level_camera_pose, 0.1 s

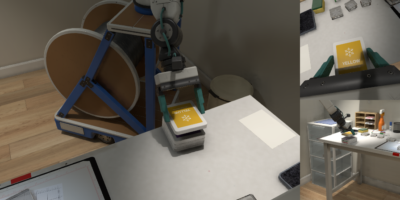R 92 523 566, 21 74 -64, -95 0 -31, 93. Camera 607, 0 64 77, 100 0 0
R523631391521574436405500469093

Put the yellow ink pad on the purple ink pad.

R523635391521574436405500469088
